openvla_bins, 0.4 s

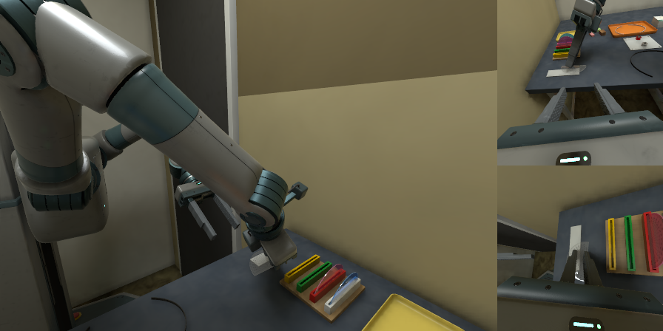R 55 216 543, 14 64 75, 48 62 -62, 15. L -67 173 619, 59 67 -45, -71 17 -68, 70. Camera 359, -1 -97 -23

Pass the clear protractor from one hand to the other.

129 118 132 128 128 128 32 128 128 128 128 128 128 139
